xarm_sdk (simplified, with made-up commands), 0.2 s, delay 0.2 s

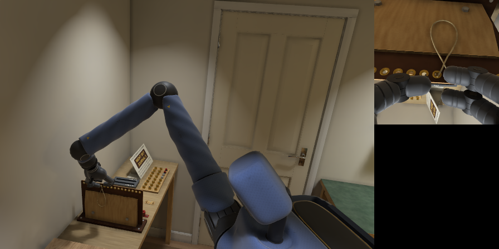R 502 -864 250, -23 -50 -83, 91 -42 1, 13, tips 0 -18 159, 15 17 160, -15 17 160. Base. Camera 442 474 1073, -26 -91 -33, -97 25 7
arm.set_servo_cartesian([502.2, -864.0, 250.4, 179.6, 33.6, 65.2])
arm.set_gripper_position(71)
arm.move_thumb(0.0, -18.2, 158.9)
arm.move_index(15.2, 17.1, 160.0)
arm.move_middle(-15.2, 17.0, 160.0)
base.move(0.0, 0.0, 0.0)

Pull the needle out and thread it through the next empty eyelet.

arm.set_servo_cartesian([497.9, -873.8, 255.4, 179.9, 16.2, 65.3])
arm.set_gripper_position(70)
arm.move_index(15.2, 17.3, 160.0)
arm.move_middle(-15.2, 16.7, 160.2)
